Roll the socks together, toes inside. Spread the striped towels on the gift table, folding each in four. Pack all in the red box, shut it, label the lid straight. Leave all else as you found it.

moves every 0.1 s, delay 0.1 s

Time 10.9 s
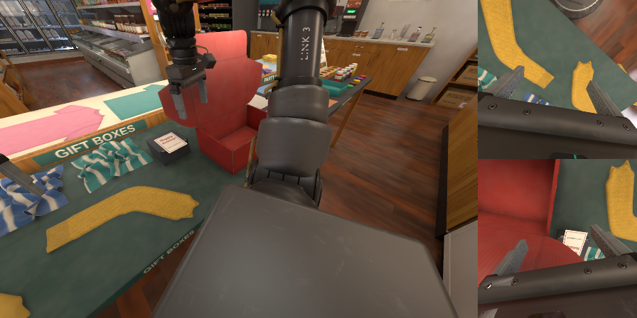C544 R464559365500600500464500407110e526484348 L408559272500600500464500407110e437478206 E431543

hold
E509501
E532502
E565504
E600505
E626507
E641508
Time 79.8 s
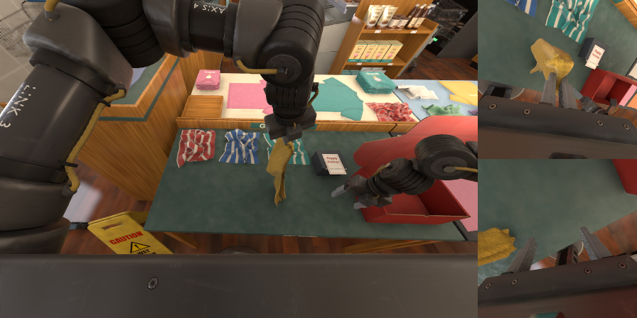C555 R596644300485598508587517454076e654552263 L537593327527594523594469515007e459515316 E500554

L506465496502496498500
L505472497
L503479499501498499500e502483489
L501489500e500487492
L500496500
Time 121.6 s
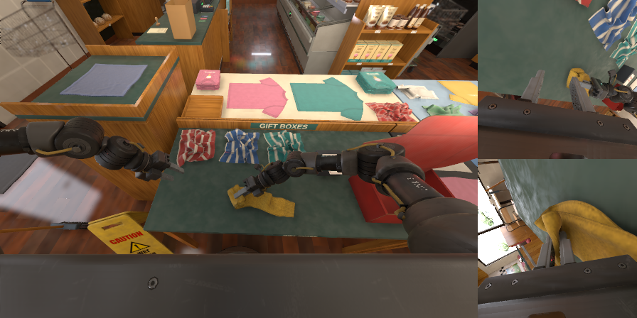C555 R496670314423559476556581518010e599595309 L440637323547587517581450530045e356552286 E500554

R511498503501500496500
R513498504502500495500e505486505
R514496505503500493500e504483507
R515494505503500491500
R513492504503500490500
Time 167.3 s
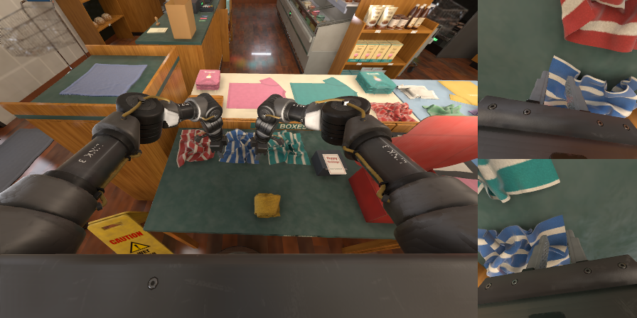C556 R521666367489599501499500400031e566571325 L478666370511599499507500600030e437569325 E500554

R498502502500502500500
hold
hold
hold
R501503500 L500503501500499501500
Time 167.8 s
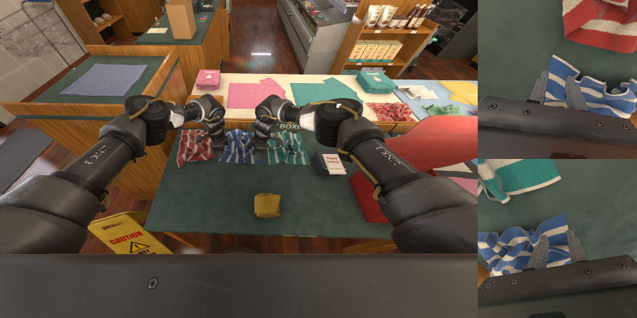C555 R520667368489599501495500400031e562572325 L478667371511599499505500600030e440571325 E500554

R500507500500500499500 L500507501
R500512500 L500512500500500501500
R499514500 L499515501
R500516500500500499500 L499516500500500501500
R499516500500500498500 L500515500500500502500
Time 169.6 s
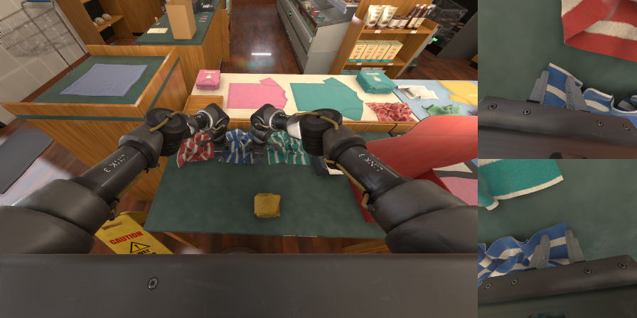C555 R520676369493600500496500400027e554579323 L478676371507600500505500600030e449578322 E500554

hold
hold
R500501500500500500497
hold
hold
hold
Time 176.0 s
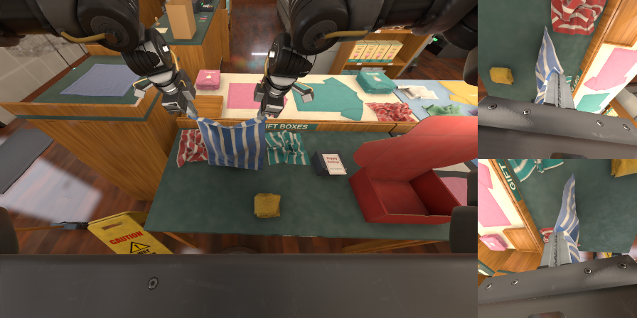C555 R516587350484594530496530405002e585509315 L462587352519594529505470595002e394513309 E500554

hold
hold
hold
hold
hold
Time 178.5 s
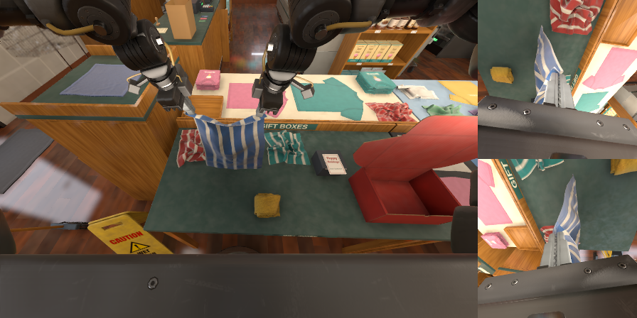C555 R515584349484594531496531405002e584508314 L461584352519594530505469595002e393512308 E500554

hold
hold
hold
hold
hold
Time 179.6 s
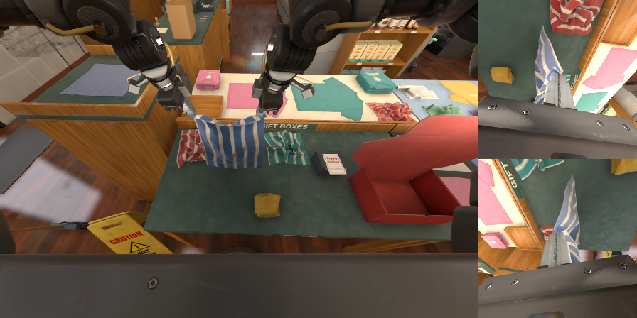C555 R515584349484594531496531405002e584508314 L461584352519594530505469595002e393512308 E500554

R497508506496500500500 L492508506495500500500
R495510507495500500500 L490510508494500500500
R495511508494500501500 L489511509494500500500
R495511508494500501500 L489511508494500500500
R496511508494500501500 L489511508494500501500
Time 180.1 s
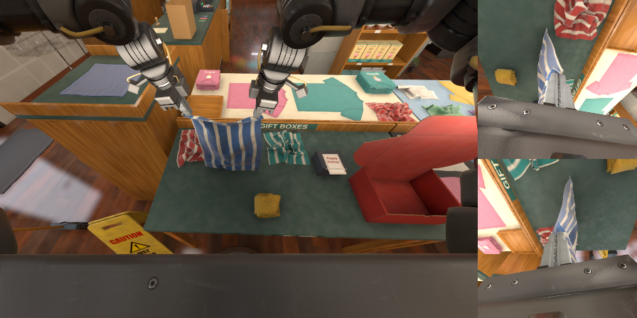C555 R513589353484596523496522403002e581511316 L457589355519596521505478597002e392515309 E500554

R496510507494500500500 L490510508494500501500
R497508506495500500500 L492508506495500501500
R497505505497500500500 L494506505497499500500
R498503502 L496503502
R499501500499500500500 L499501500500500500500
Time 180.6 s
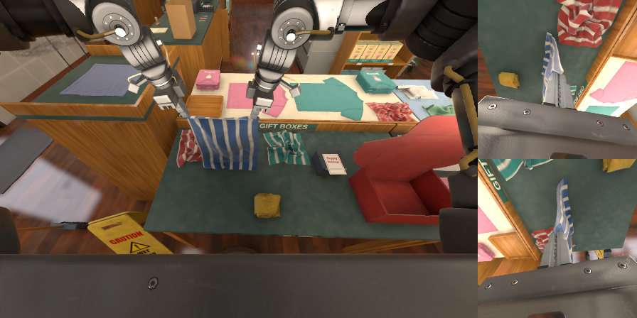C556 R511593356483597515496514401002e578515319 L453593358518598513504486599002e393518311 E500554

L500499499
hold
hold
hold
hold
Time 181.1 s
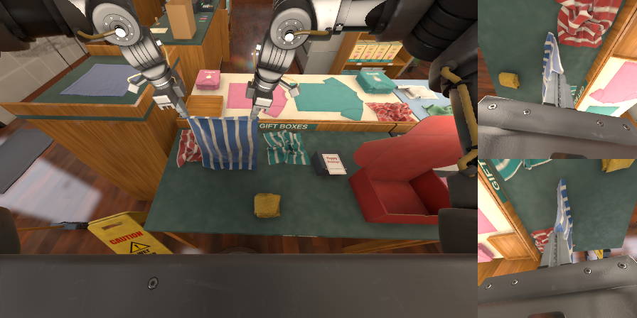C555 R511593356483598514496514401002e577515319 L452593358518598513505486599002e393518311 E500554

hold
hold
hold
hold
hold
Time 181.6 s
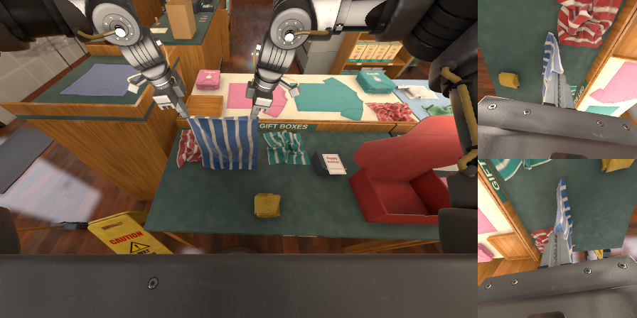C555 R511593356483598514496514401002e577515319 L452593358518598513505486599002e393518311 E500554

hold
hold
hold
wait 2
R499494500501500500500 L499494500
R498488501 L498488501501500500500
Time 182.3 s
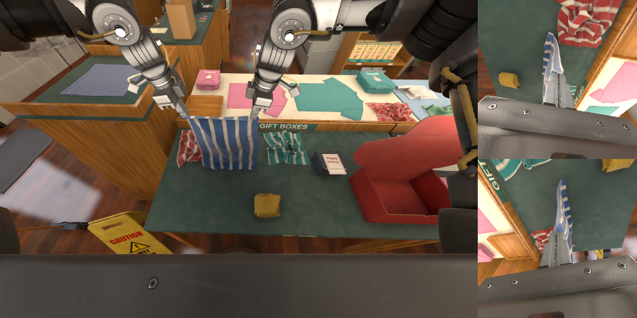C555 R511593356483598514496514401002e577515319 L452593358518598513505486599002e393518311 E500554

R497482503502500500500 L497482504502500500500
R496480505503500500500 L496481505502500500500
R496482508504500500500 L496483508503500500500
R496487510503500499500 L496487510503500500500
R496493514503500499500 L496493513503500500500
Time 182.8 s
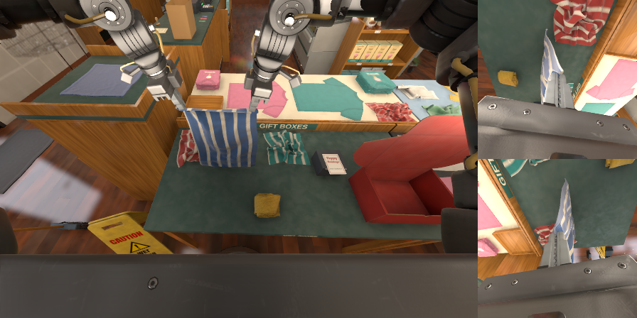C555 R510586357483597518496517402002e575511318 L451586360518597515505483599002e393514309 E500554

R496497516503500500500 L496497516503500500500
R497499519503500500500 L497499519504500500500
R498499521503500500500 L498499521
R498499518503500500500 L498499518503500500500
R499500513 L499500513
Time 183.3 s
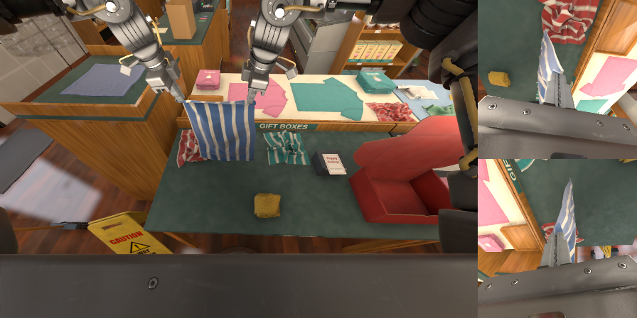C555 R508583365484596522496522402002e571511318 L449584368518596521505478597002e394514310 E500554

R500499507 L499500507
R500499502501500500500e498497499 L500499502
hold
hold
hold
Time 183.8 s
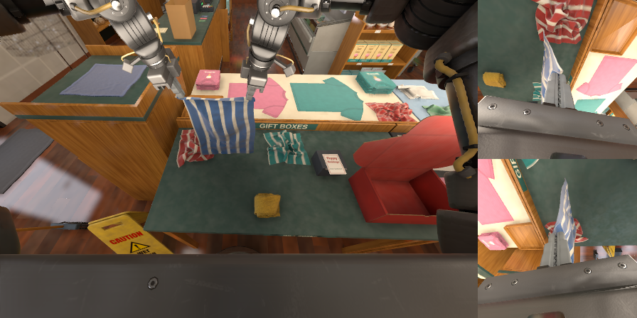C555 R507583370484596525496524403002e569511318 L449584372518596523505476597002e396514311 E500554

hold
hold
R500506496 L500506496e496500498
R499513492 L500513492
R499521487 L499521487
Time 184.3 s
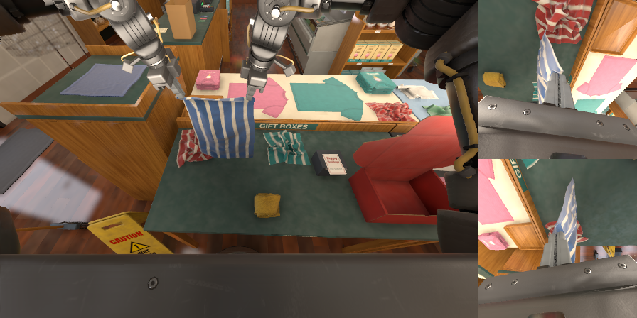C555 R507584369484596525496524403002e569511318 L449584372518596523505476597002e395514310 E500554

R499525484 L499525484
R499528482 L499528482
R499528480 L499528480
R499527479 L499527479
R499526477 L499526477
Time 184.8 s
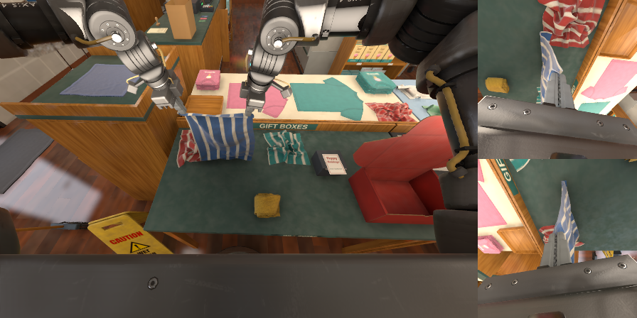C555 R507596362484595525496525403002e573518320 L448596364518596523505476597002e389521310 E500554

R499525477500500499500e501509503 L499525477
R499524477 L499524477
R499525476 L499525476e493509498
R499525476 L498525476500499501500e494510499
R499525477 L499525476e495512500
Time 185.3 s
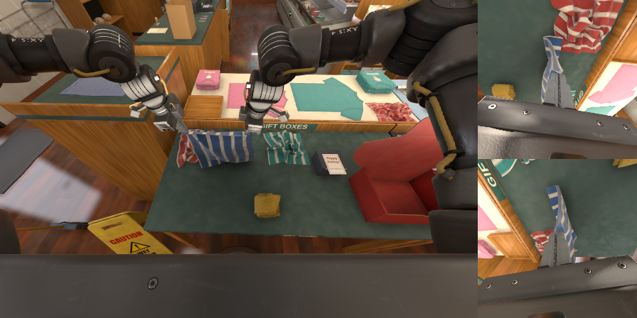C555 R506609351485596525496525403002e574523322 L448609353518596523505476597002e384528309 E500554

R499524476 L499524477
R499525476499500499500 L499525477
R499525476 L499525476
R499525477 L499525476499500500500
R499526477499500499500 L499525476498500501500
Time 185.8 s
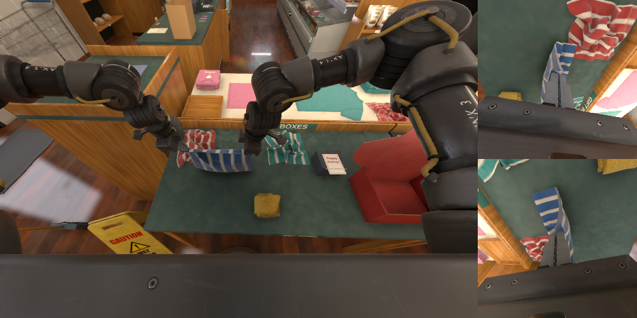C555 R506620340485596525496524403002e572531325 L447620343517596523504476597002e381535309 E500554

R499525477498501499500 L499525477498500501500
R499525477497501500500 L499525477497500501500
R499525476497500500500 L498525477497500501500
R499526476497500499500e489517502 L499525476498500501500e503514504
R499525476498500499500 L499525476498500501500
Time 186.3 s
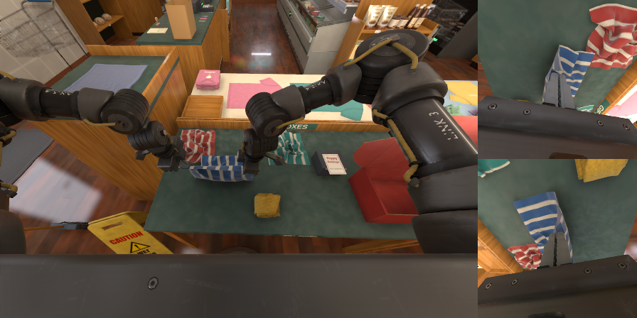C555 R505634327486597521495521402002e568540326 L447634330516597519505480598002e380543310 E500554

R499524476498500499500 L499525476498500501500
R499525476498500499500 L499525477497500501500
R499525477497500499500 L499525477497500501500
R499525477497500500500 L499525476
R499525476497500500500 L499525476498500501500
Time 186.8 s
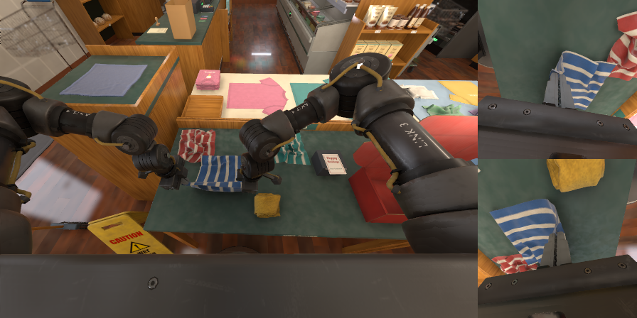C555 R505647316488598517496517402002e561550327 L446646319514598516505484599002e382552311 E500554

R499525476497500499500 L499525476497500501500
R499525475497500499500 L499525476497500501500
R499524476496500499500 L498525476496500501500
R499524475496500499500e489523496 L498524475496500502500
R499525475495500499500e489522495 L499524475495499502500
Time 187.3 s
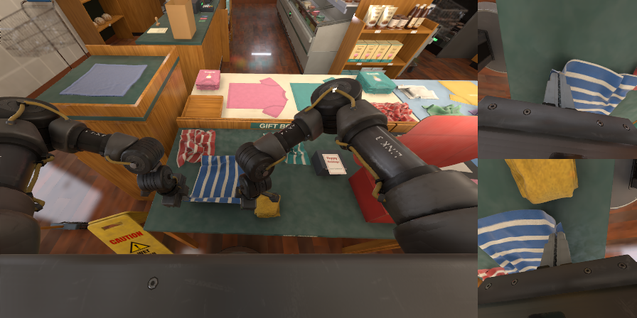C555 R504659304489599512496512401002e557562326 L446659307512599511505488599002e383563311 E500554

R499524475495500499500 L499524475495500502500
R500525475495500498500 L499525475495500502500e508522499
R499524477495500498500 L499524476495500502500e509520500
R499520482495501498500 L499520481496500502500
R499514487496501499500 L499514487496500502500
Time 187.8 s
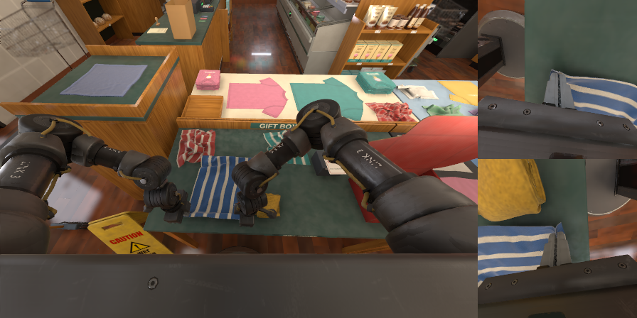C555 R504671292492600504496504400002e552574324 L445671294509600503505497600002e387574311 E500554

R500507493 L500507493
R501503497
hold
L500500500
hold
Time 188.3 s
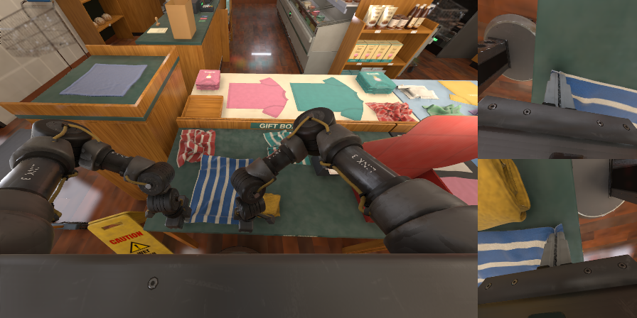C555 R503675288493600501495500400002e551578322 L445675291507600499505500600002e388577311 E500554

hold
R500500498 L500500498
R500500497 L499500496
R500501494 L499501493
R500501493 L498501492
R500501492 L498501491
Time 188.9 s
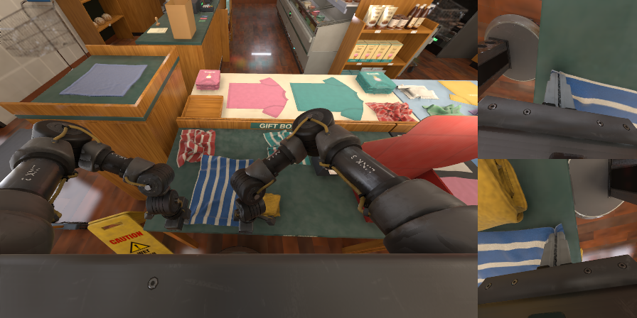C555 R503675287493600501495500400002e550579322 L445675289507600499505500600002e388578311 E500554

R500501492 L498501491
R500501493 L499501492
R500500495 L499501495
L499500497
R500500499
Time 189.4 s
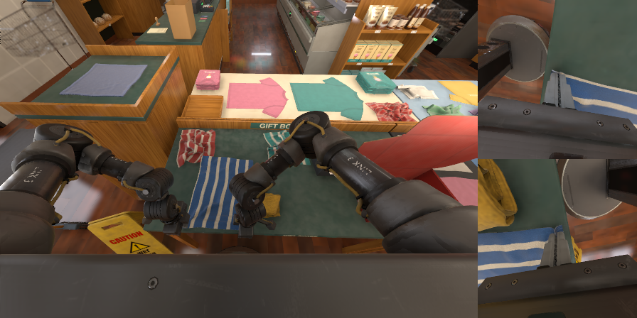C555 R503676284493600501495500400002e549580322 L444676286507600499505500600002e388580310 E500554

hold
hold
R501496499500500500526 L499496499500500500526
R503491498 L497491498
R503484499 L496484500
R503478502500499501500 L496478502500500499500
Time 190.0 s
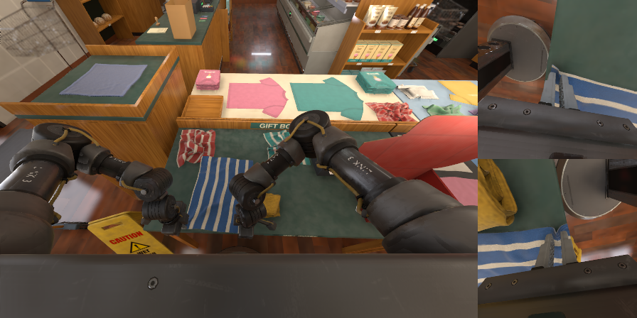C555 R504674283492600501495500400020e548579322 L443674285507600499505500600016e387579310 E500554

R502478505 L497478505
R503480507500500501500 L498481507500500499500
R503484508 L499484509501500499500
R504485510501500501500 L498485510
R504486512501500501500e510484504 L498486512501500499500
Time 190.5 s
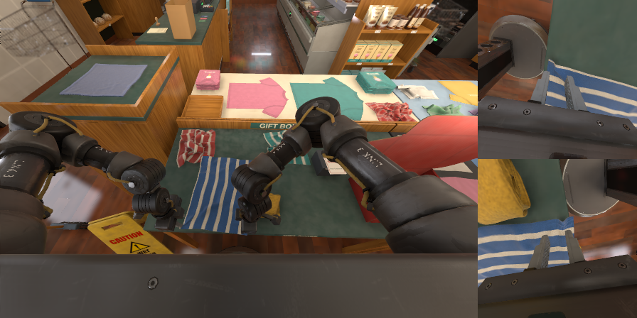C555 R505664286491600501495500400028e551571324 L442665288509600500505500600028e384570311 E500554

R505487514501500501500e512483504 L499486515
R505487516501500501500 L499487517501500499500e493482499
R505488517501500501500 L499488519501500499500e493482499
R505488520501500501500 L499489521
R505490522501500501500 L500489522501500499500
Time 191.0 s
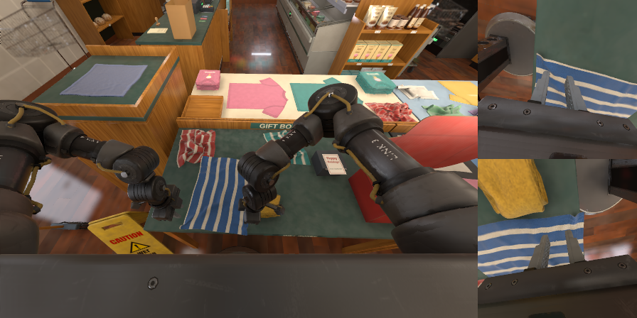C555 R507658293489599503496502400028e557563326 L441658295511599502505498600028e380562310 E500554

R506490524501500501500 L500490524501500498500
R507491526501500501500 L500491526
R507493528501500501500 L500492529501500499500
R507494530501500501500 L501493531
R508496531501500501500 L501495532501500499500
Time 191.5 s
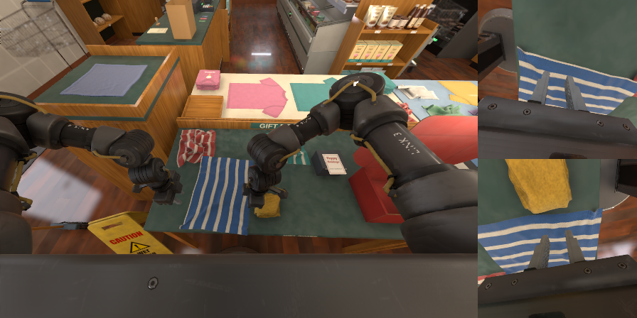C555 R510653305488599504496504400028e568558327 L441653308513599503505497600028e378557309 E500554

R508496531501500501500e519491499 L501497533501500499500
R507498526 L501498528
R504498520 L501499520
R502500510 L500500510
hold
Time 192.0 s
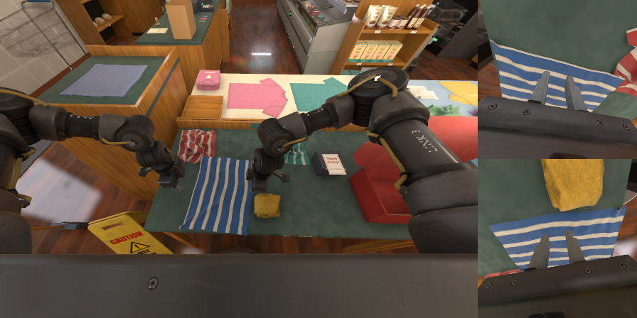C555 R513652318487599505496505400028e576555326 L441652322514599504505496600028e379555309 E500554

L500500500501500499500
hold
hold
hold
hold
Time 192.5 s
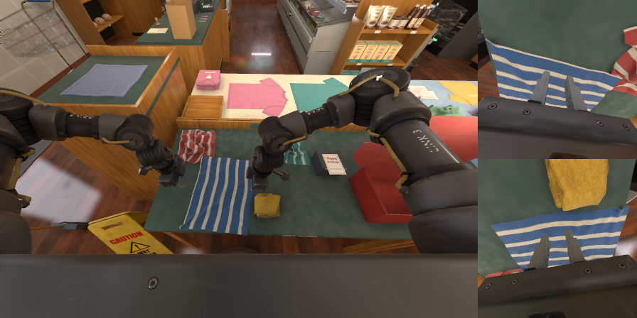C555 R514652319486599505496505400028e576555326 L441652323514599504505495600028e378555309 E500554

R499501493 L501500492500500501500
R497502484 L501501483e502499501
R494503475500500499500 L501504473499500502500e503500503
R493505471499500498500 L501506469
R492508469499500497500 L501508467498500502500
R492510470498500498500 L501509469498500502500
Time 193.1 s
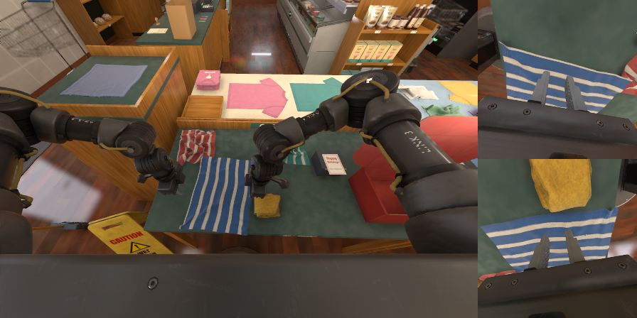C555 R512653311488599505496504400028e571557327 L442654314513599504505496600028e379556310 E500554

R493512471498500498500 L502512471499500503500
R494513474499500498500 L503513472499500502500
R493514474499500498500e474513498 L504514474499500502500
R492515476499500498500 L502515476498500502500
R492516477498500498500 L503516478499500502500
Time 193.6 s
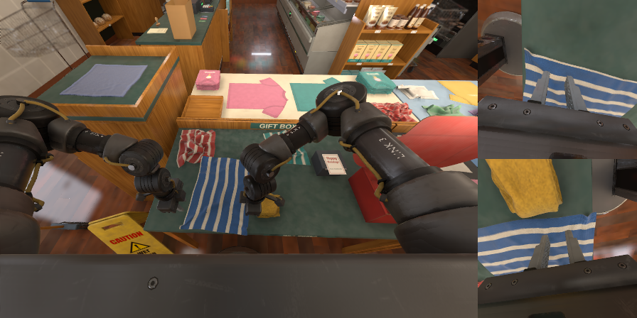C555 R508659297491600503496503400028e559564326 L443659299509600502505498600028e383562312 E500554

R493517478498500498500 L503517479499500502500
R494518479499500498500 L504518480499500503500
R494519480499500497500 L504519482499500503500
R494522484500500497500 L504522486500500503500e521520505
R495524487500500497500 L503524489500500503500
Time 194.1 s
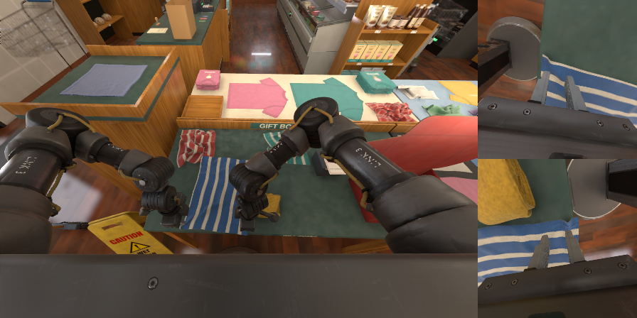C555 R504668286495600500496500400028e548573323 L444668289505600500505500600028e391572314 E500554

R497521493500500497500 L502521494500500503500
R498516497500500497500 L501515497500500503500
L500508499
R500503499 L500503500
L500501500
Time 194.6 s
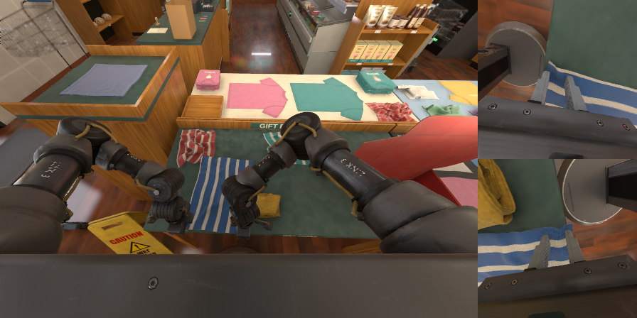C555 R503677283500600500496500400028e542580320 L445677286500600500505500600028e398580315 E500554

hold
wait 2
R500501501500500500497 L500501500500500500497
hold
hold
R500501500500500500497 L500501500500500500497
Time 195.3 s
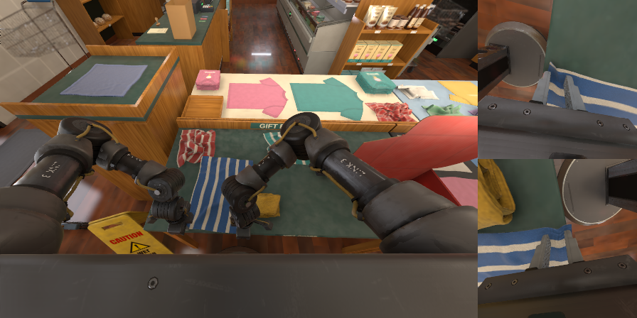C555 R503677283500600500496500400025e543580320 L445677287500600500505500600025e398580315 E500554

hold
R500501500500500500497 L500501500499500500497
hold
R500501501500500500497 L500501500500500500497
hold
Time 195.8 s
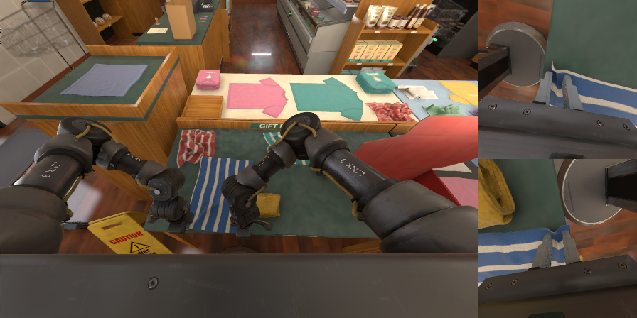C555 R503677283500600500496500400017e543580320 L445677287500600500505500600017e398580315 E500554

R500501501500500500497 L500501500500500500497
hold
R500501500500500500497 L500501500500500500497
hold
R500501500500501500497 L500501499500500500497
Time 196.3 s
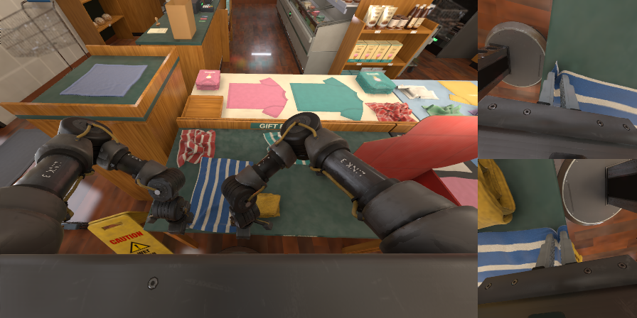C555 R503677283500600500496500400011e543580320 L445677287500600500505500600012e398580315 E500554

hold
R500501501500500500497
hold
hold
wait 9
R501494503501500502497 L500494502500500498497
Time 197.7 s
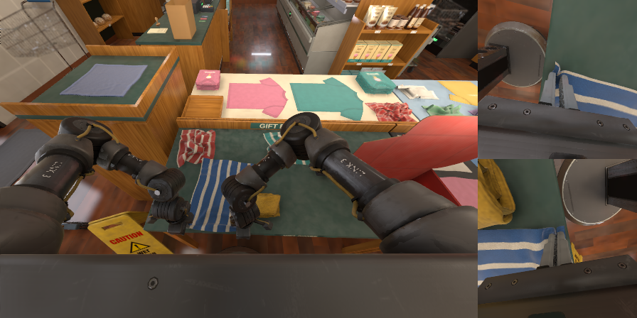C555 R503677283500600500496500400002e543580320 L445677287500600501505499600008e398580316 E500554

R501486506503500504500 L500486505502500496500
R501477510504500506500e509480507 L500478510503500494500
R502473512505500506504e511476509 L501473513504500493497
R502472515504500506500e514473509 L502472516504500494500
R502474517503500504500e514476507 L502474518503500496500
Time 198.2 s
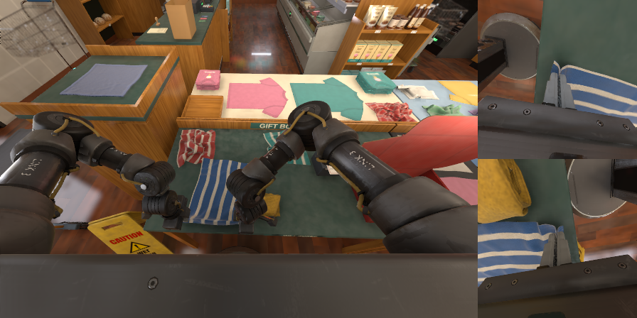C555 R504668287492600506496506400002e546574323 L446668291508600505505495600002e391574314 E500554

R503476521e515476506 L502476521501500498504
R504477523e517476506 L503477524
R503478526e518476505 L503478526
R503480527e519478504 L503480527
R503484528e519482503 L503483529
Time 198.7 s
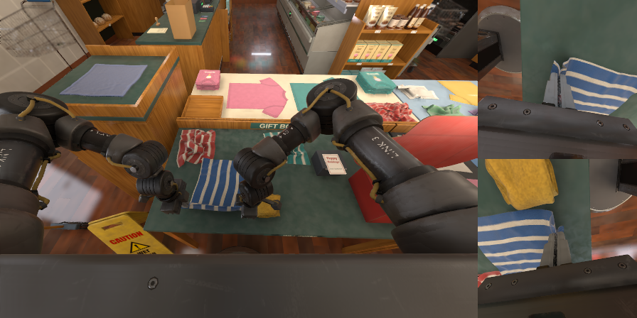C555 R505656298490599508495507400002e554561326 L447656302511599506505493600002e387561314 E500554

R503487528e518485502 L503487529
R503490528498500500500e519489501 L503490529498500500500
R503491529496500501500e521489500 L503491530496500500500
R503493530495500501500e521493500 L504493531495500500500
R504494530495500501500e516494500 L504494532495500500500
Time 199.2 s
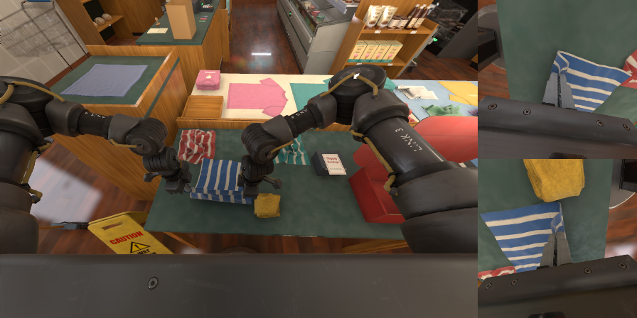C555 R506651311490599505496505400002e564554327 L448651315511599503505496600002e387553315 E500554

R504496530495500500500 L503496531495500501500
R504496531495500500500 L503496531496500501500
R503499530495500500500 L503499531496500500500
R503501529495500500500 L503501531495500500500
R504506529495500500500 L503506530495500500500
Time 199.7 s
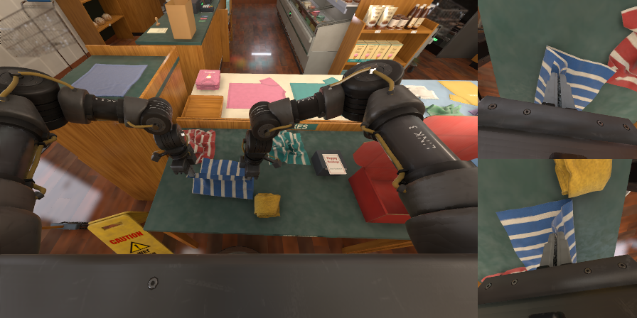C555 R508648326489599496496496400002e570552327 L450648330510599495505504600002e392550317 E500554

R504510529495500500500 L503510530495500501500
R504513529495501501500 L503513529495500501500
R503515528495500501500 L503515528495500500500e528507511
R503516526495500500500 L503516527496500500500e529509510
R503516524496500500500 L502517526496500500500
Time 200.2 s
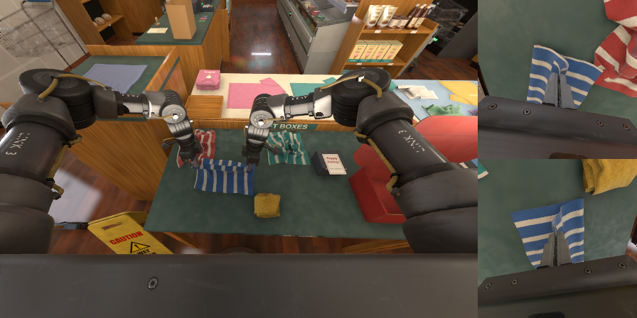C555 R510654341488598486496485401002e567556327 L451654346510598484505515599002e403554322 E500554

R503518524497500500500 L502519524496500501500
R503521523497500500500 L502521523497500501500
R502523522496500500500 L503523522497500501500
R503525521496500500500 L502524522497499500500
R502525520 L502524520497499500500
